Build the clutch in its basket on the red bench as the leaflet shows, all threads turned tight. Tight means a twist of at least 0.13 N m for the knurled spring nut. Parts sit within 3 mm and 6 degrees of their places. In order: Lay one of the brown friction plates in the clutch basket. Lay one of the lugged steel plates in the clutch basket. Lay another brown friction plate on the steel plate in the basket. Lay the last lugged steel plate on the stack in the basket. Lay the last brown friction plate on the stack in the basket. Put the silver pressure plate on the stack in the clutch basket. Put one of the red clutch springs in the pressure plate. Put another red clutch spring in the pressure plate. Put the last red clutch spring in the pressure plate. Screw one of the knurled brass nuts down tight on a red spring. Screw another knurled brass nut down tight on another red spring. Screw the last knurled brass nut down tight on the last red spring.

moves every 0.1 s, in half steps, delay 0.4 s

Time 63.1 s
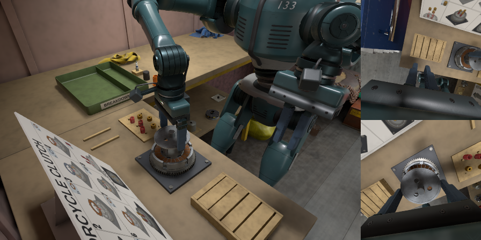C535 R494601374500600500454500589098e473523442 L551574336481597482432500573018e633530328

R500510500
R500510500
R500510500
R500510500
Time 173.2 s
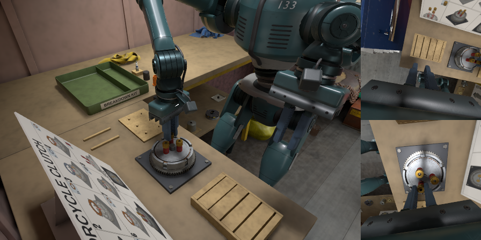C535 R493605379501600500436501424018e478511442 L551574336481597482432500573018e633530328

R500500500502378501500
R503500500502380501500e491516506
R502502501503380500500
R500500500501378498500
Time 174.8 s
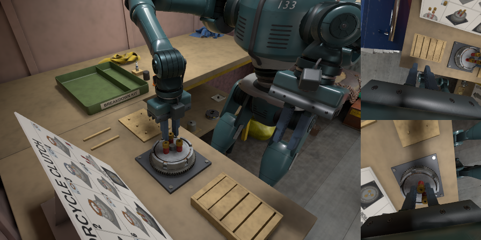C535 R493605380500600500571500570024e470525447 L551574336481597482432500573018e633530328

R500500500502380501500
R500500500503378500500
R500500500503378500500e498506503
R500500500501378498500
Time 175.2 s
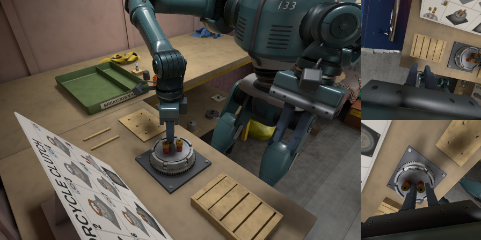C535 R493605380500600500489500599024e469527447 L551574336481597482432500573018e633530328

R500500500500396500476
R500500500500478500500
R500500500500568500500e504492495
R500500500500614500500
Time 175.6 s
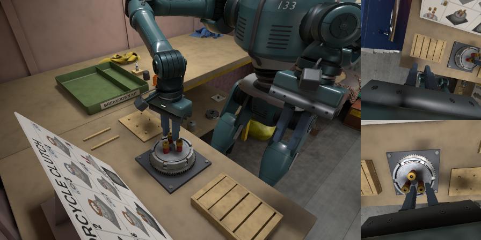C535 R493605380500600500410500543024e468530448 L551574336481597482432500573018e633530328

R500500500497620500500
R500500500497622500500
R500500500497622500500e504484498
R500500500498622499500
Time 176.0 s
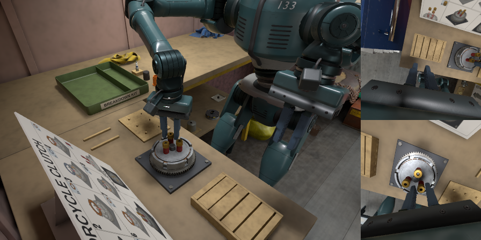C535 R493605380500600500407500537024e468530448 L551574336481597482432500573018e633530328

R500500500498622499500
R500500500497622500500
R500500500497622500500e505484496
R500500500497622500500
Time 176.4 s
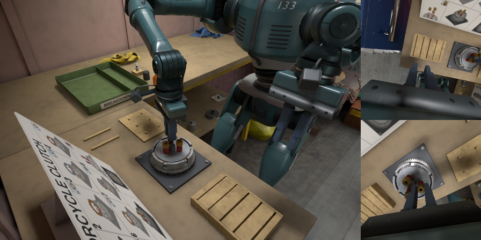C535 R493605380500600500470500596018e469528447 L551574336481597482432500573018e633530328

R500500500497622500500
R500500500497620500500
R500500500498622503500
R500500500498622503500e509478494
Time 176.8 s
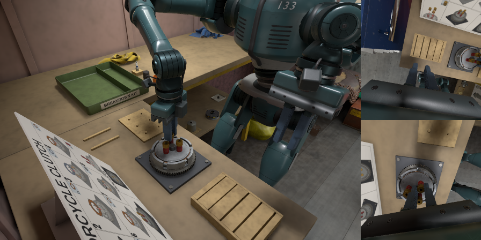C535 R493605380500600500565499576018e470525446 L551574336481597482432500573018e633530328

R500500500499622502500
R500500500499620502500
R500500500498622503500
R500500500498622503500e512476494
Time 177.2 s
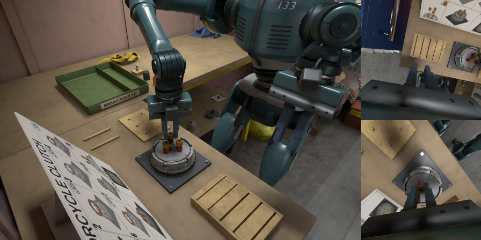C535 R493605380501600500600499507018e470523446 L551574336481597482432500573018e633530328

R499500502499622502500
R497500500499620502500
R497500500497622500500e516474492
R497500500497622500500
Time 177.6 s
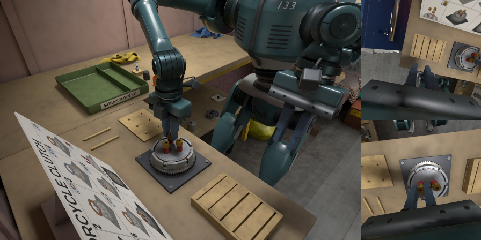C535 R493605380500600500559500419018e473518444 L551574336481597482432500573018e633530328

R497500500499606502510
R497500500499524502506
R500500500500436500500
R502500501501392498500
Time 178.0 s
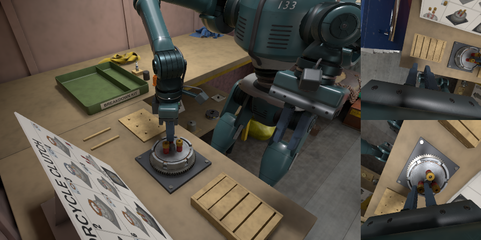C535 R493605380500600500485500401018e475514443 L551574336481597482432500573018e633530328

R501500498502384501500
R501500498502384501500
R500500500503384500500
R500500500501384498500
